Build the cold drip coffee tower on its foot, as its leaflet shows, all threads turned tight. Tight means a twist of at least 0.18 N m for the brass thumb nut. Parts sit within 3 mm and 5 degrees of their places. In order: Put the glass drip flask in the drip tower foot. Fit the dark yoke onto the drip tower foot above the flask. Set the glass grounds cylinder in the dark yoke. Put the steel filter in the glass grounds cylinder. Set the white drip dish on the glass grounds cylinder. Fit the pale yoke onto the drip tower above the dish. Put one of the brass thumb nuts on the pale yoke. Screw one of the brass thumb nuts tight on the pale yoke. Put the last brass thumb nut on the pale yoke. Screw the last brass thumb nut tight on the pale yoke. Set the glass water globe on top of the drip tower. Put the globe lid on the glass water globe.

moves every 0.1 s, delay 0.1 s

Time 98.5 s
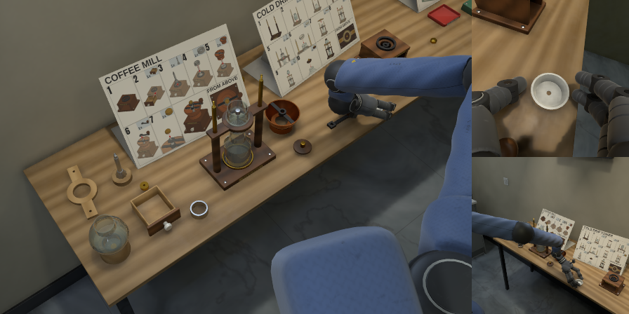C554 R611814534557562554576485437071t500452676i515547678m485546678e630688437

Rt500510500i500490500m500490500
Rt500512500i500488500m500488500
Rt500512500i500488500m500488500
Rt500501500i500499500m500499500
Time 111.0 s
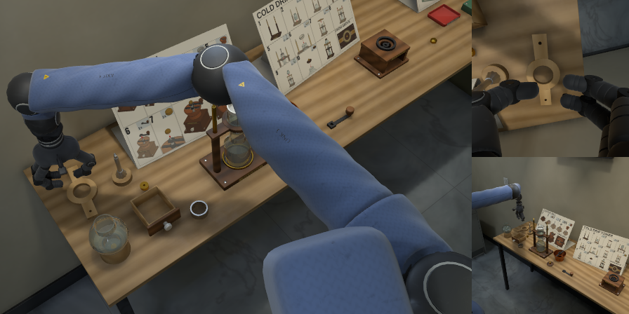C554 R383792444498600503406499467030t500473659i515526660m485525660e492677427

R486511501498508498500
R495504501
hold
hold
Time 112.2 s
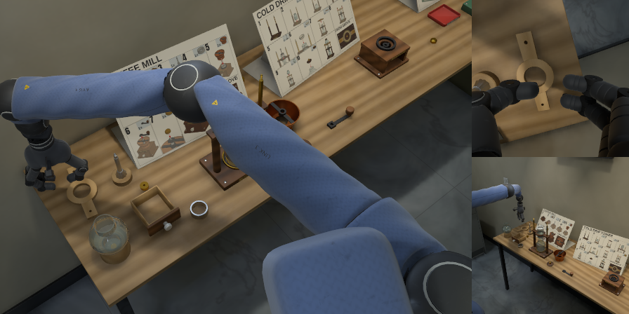C554 R378796444500600500403500476030t500473659i515526660m485525660e479679417

R501511503
R500522504500501500500
R499530506
R499535505
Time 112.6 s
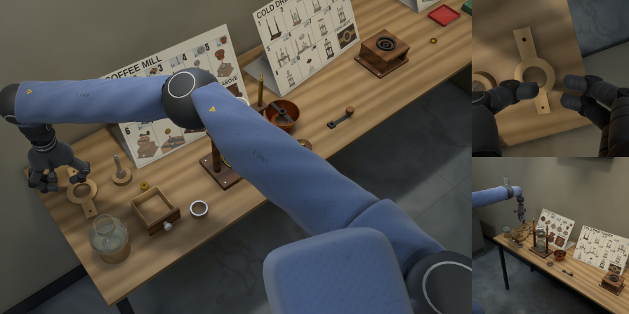C554 R378805447501600499403501477030t500473659i515526660m485525660e477685415

R498533503501500501500
R498526502
R499519502
R499514500
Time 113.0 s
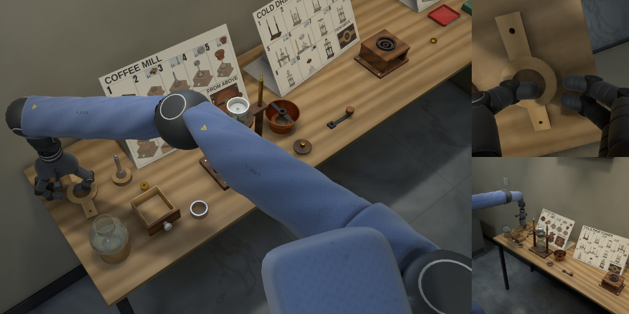C554 R377816449500600500403500477030t500473659i515526660m485525660e474692411

R500510500
R500504499
hold
hold
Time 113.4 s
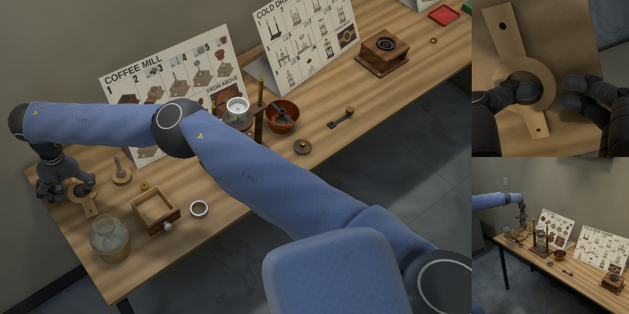C554 R377820449500600500403500477030t500473659i515526660m485525660e472696409

hold
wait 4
Rt500504500i500496500m500495500
hold
Rt500504500i500496500m500495500
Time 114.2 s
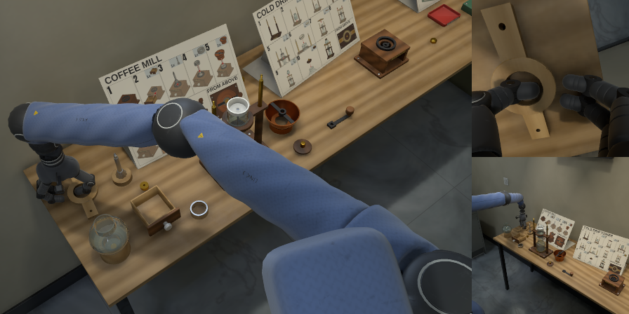C554 R377820449500600500403500477024t500476659i515523660m485522660e473696409

Rt500503500i500496501m500495500
Rt500503500i500496501m500495500
Rt500503500i500495500m500495500
Rt500504500i500495500m500495500
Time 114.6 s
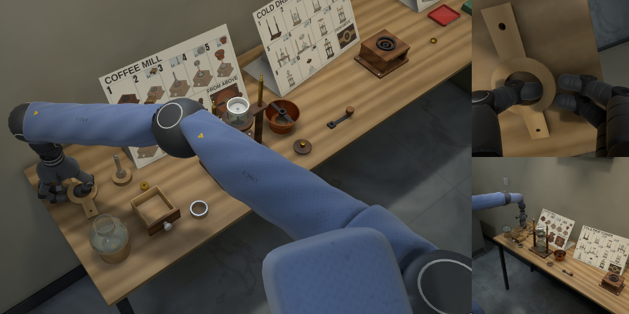C554 R377820449500600500403500477017t500479659i515519660m485517660e473696409

Rt500504500i500495500m500495500
Rt500499500i500495500m500499500
Rt500502498i500498498m500497498
Rt500509494i500493495m500492495
Rt500516490i500489493m500488493
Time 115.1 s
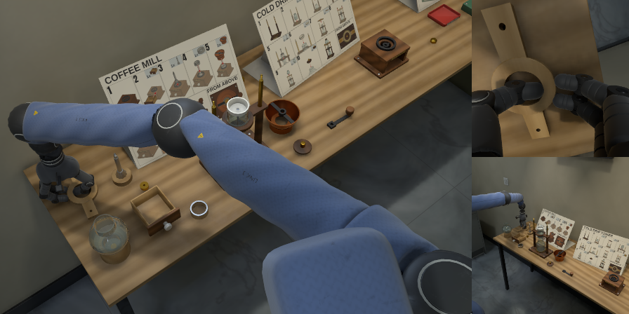C554 R377820449500600500403500477012t500480659i515515660m485514660e473696409

Rt500517490i500488493m500487493
Rt500517490i500487493m500485492
hold
Rt500517490
hold
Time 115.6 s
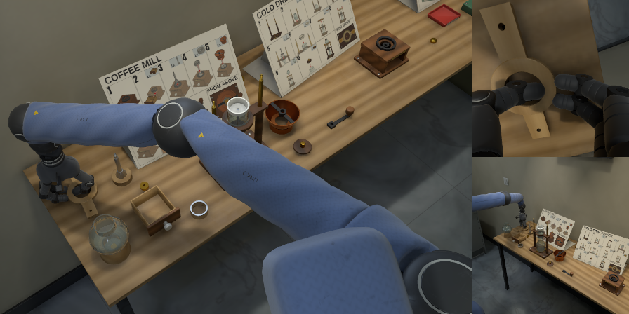C554 R377820449500600500403500477010t500481658i515514659m485514660e473696409

R502494498
R502488498
R504477498500499500500
R508466497500497500500
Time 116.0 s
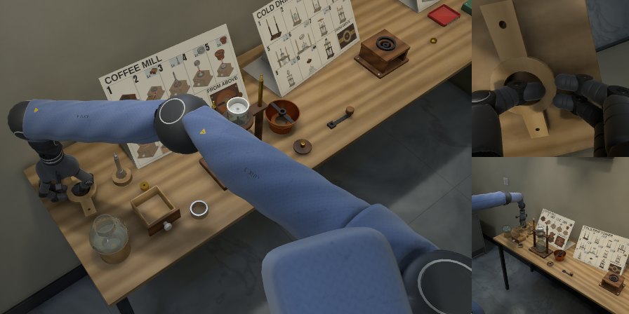C554 R377817449500600500403500477010t500482658i515515659m485514660e474695410

R515455497500494500500e518466521
R524448495500490499500
R531445493499488499500
R535446492499487499500
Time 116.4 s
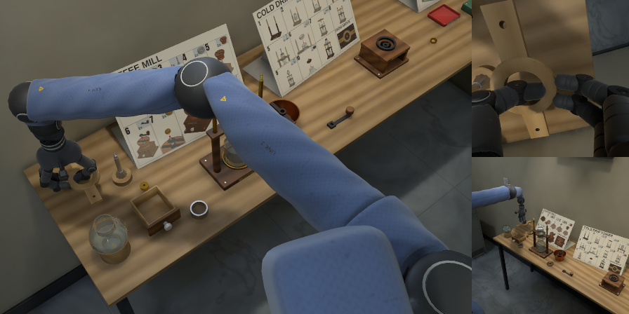C554 R384799448500600501406500467010t500482658i515515660m485514660e484680421

R537448494499485499500
R538450494499484499500e539463520
R541452494499483499500e539462517
R543453494499482499500
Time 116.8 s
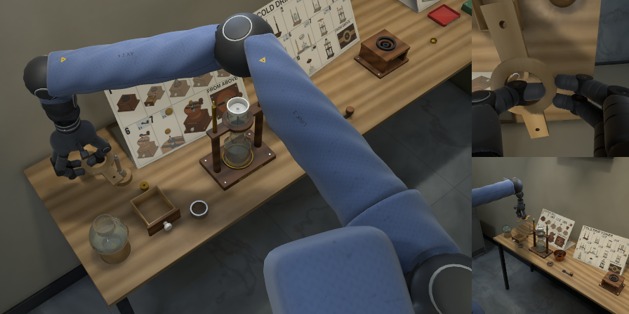C554 R400778446499600501415500448010t500482658i515515660m485514660e503663433

R545455495499481499500
R546458496499481499500
R547460497499480498500e541464507
R546464497499480498500e538456501
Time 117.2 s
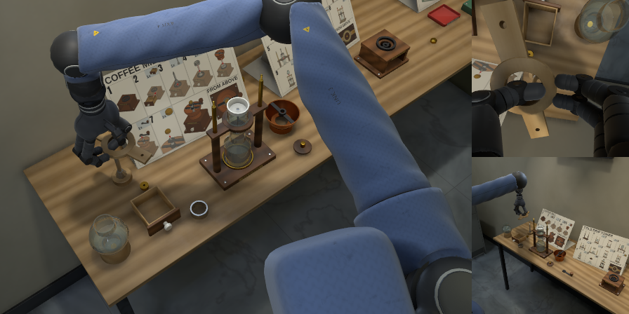C554 R419761444498600501432500427010t500482658i515515660m485514660e523649439

R547465497499479499500e541461501
R549467497499479499500e545471502
R552468499499478499500
R553470501500478499500
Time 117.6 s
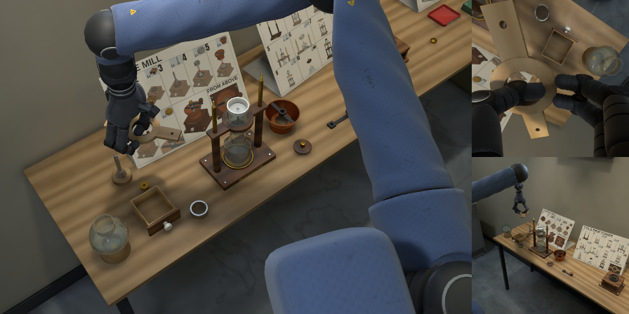C554 R441745444499600500460500408010t500482658i515515660m485514660e548630441

R554473502500478499500
R555475502500478498500
R556477504499478498500e552488497
R556479506499479499500e553489495
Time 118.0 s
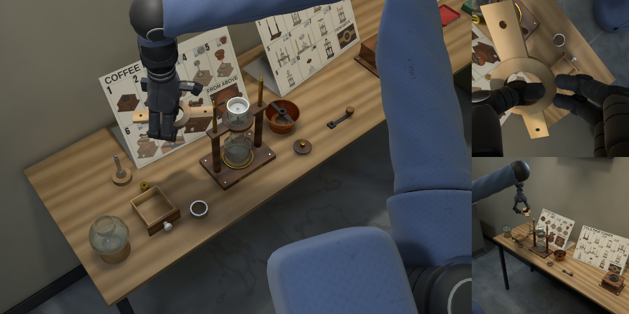C554 R461737445499600501487501401010t500482658i515515660m485514660e565625441

R558484509500480499500e555494494
R558489512500481499500e554500494
R558496515500482499500e552505494
R557502518500483499500e551510494
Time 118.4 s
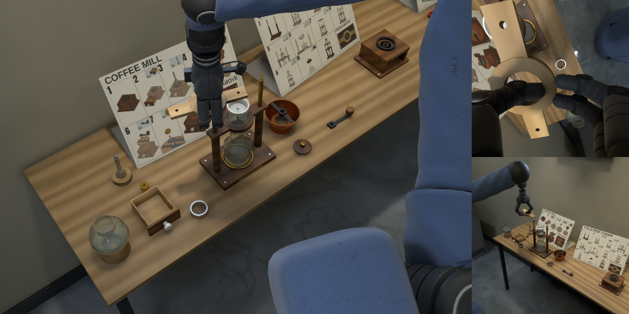C554 R485731450499600500515500401010t500482658i515515660m485514660e589622439

R554507520500485499500t500516491i500486493m500484491e546514494
R547510520500488499500e539515495
R536510516500491499500e529513496
R525508511501494499500
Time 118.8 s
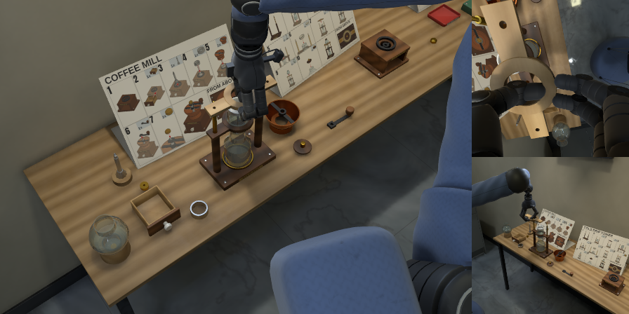C554 R506735459499600499535500406010t500482658i515514660m485514660e609627436

R514504506501497499500
hold
R501499499
hold
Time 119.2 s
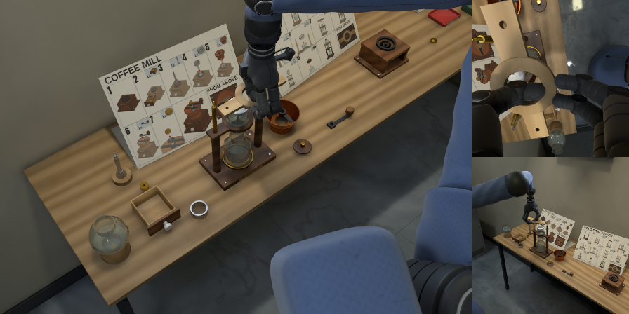C554 R512737462500600500539500408010t500482658i515514660m485514660e614629435

hold
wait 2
R499498499
R498498499
hold
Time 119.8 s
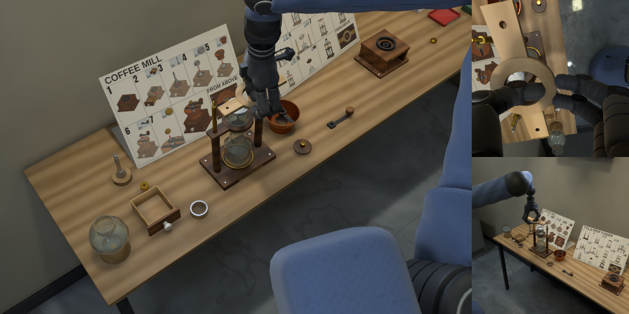C554 R512737462500600500538500408010t500482658i515514660m485514660e614629435

hold
hold
R497499502
R493500507499499500500
R490500511
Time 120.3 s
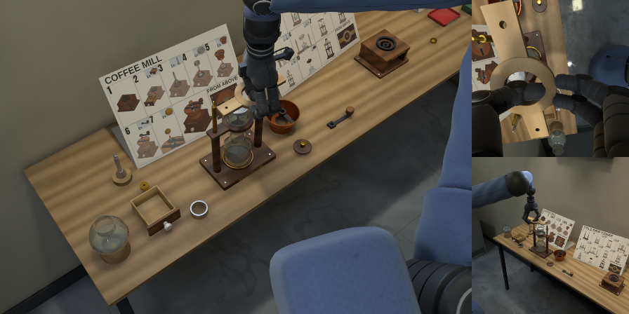C554 R511737462500600500538500408010t500482658i515514660m485514660e613629435

R489501513499499500500
R488501513499500500500
R488501513498500501500e484500505
R489500511
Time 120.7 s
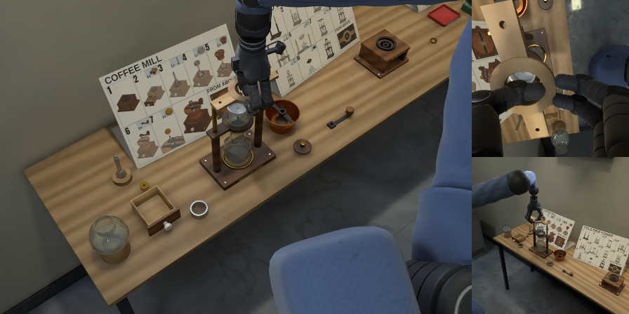C554 R506738469500600497539497408010t500482658i515514660m485514660e606629438

R492499509499499500500t500516492m500484490
R495499504500499500500
hold
hold
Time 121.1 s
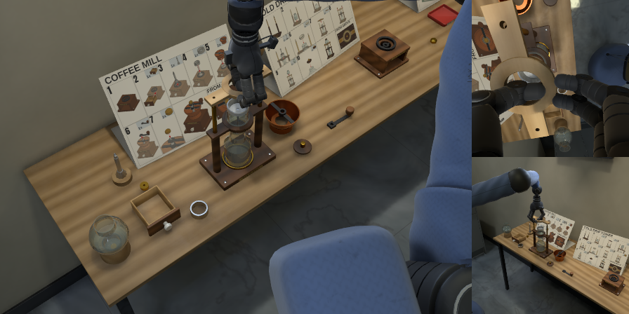C554 R503739472500600495540495409009t500482658i515514660m485514660e602628439

hold
R500499499t500517490m500485492
R499501499
R499502498501500500500
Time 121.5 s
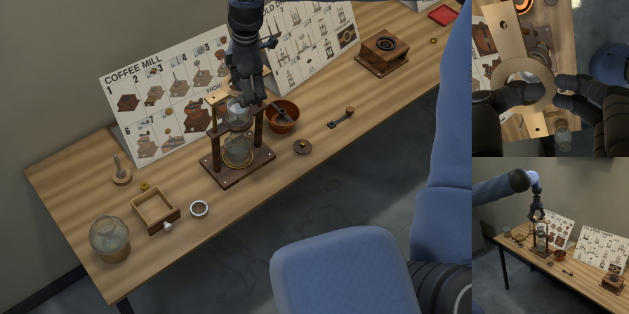C554 R503739472500600495540496409009t500482658i515515660m485514660e603628439

R500503498
R500503498
R500504498
R500504498
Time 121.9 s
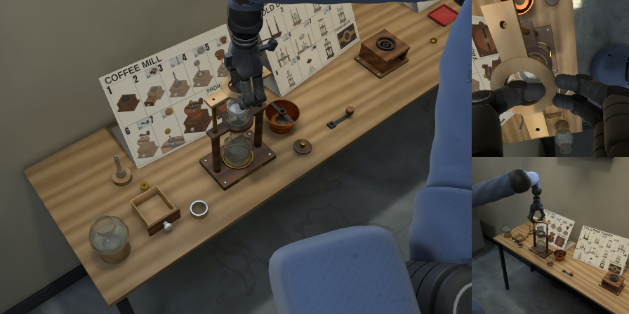C554 R503741472500600496540497409009t500482658i515515660m485514661e602629439

R500504498
R500503499
R499503499
R499503498
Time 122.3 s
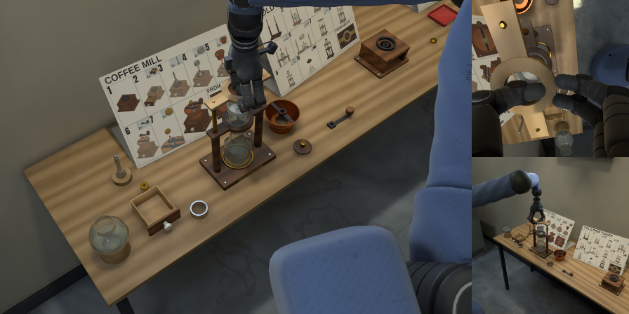C554 R503743472500600496540497409009t500482658i515515660m485514661e602631439

R500503498
hold
R500500498
hold
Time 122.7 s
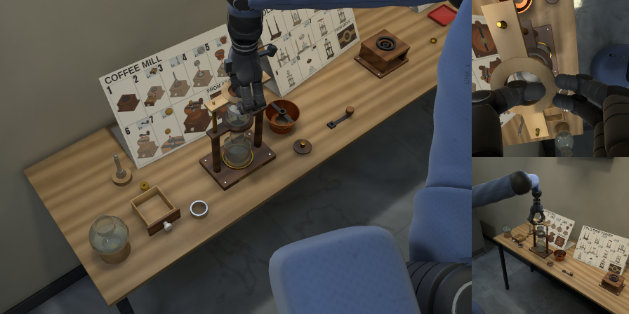C554 R503745472500600496540497409009t500482658i515515660m485514661e602631440

hold
Rt500513493i500489495m500489494
R500500499t500504498i500496498m500496498
Rt500499500i500501500m500501500
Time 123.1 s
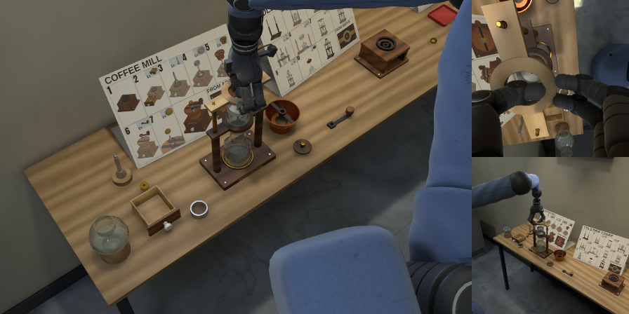C554 R503745472499600496540497409010t500482658i515515660m485514661e602632440

R500499498t500498500i500502500m500502500
Rt500496500i500503500m500503500
Rt500495501i500504500m500504500
Rt500490501i500508500m500509500
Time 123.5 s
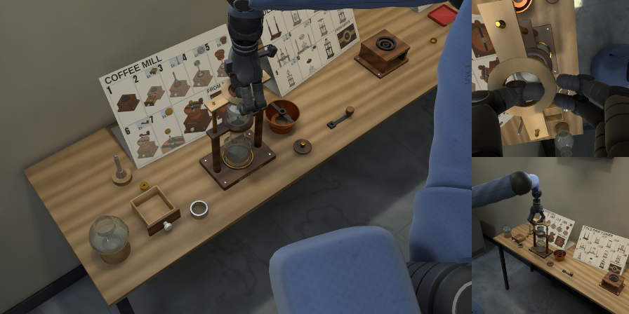C554 R503745472499600496540497409014t500480658i515517660m485517661e602632440

R499496499t500490501
R499488500t500489502m500505499
R499480500t500494501
R500474498t500502500
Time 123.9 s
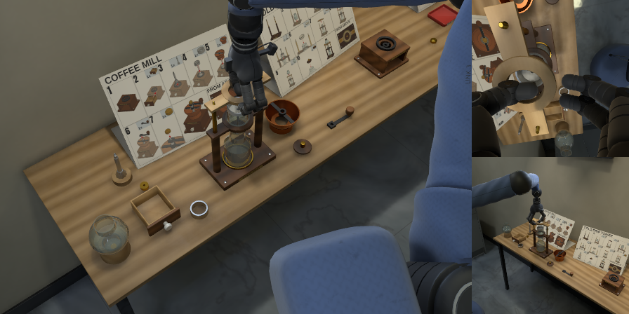C554 R503743472500600496540497409031t500470659i515525661m485524660e602631439

R498473497t500504500
R490480493501503500500
R478487490504505502500e490493500
R469493485508508504500t500501500
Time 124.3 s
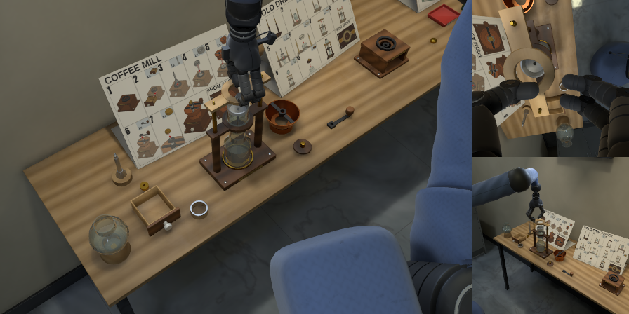C554 R499734471498600499537499407029t500473659i515525661m485524660e601627438

R465496483510510506500
R471498485510510506500
R480499490508507505500
R491499494
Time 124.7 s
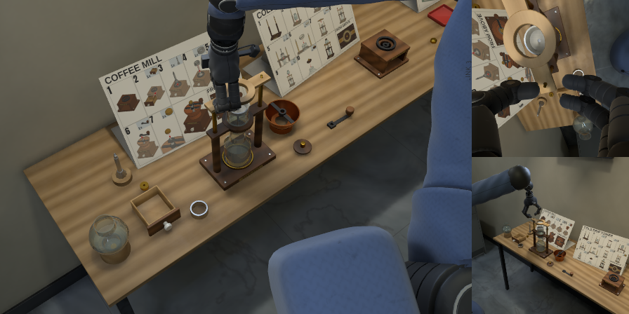C554 R488733466493599511525513404028t500474659i515525661m485524660e599626439

R497499496501501502500
hold
hold
R493500498500501500500t500496500i500504499m500504500
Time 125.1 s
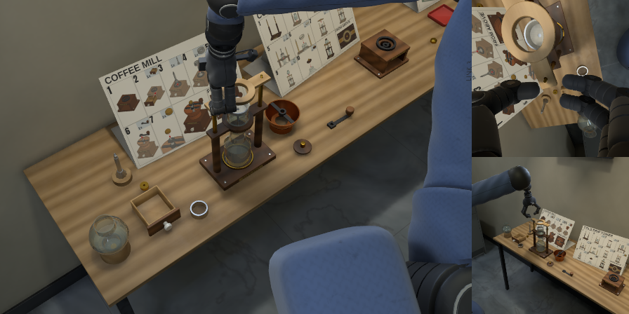C554 R486733465490599513523515404028t500474659i515525661m485524660e599627439

R485502496501503501500t500491500i500509499m500509500
R474506494503507503500i500508500e481501504
R466511492505511505500e477505506
R462519490508515510500e479513508
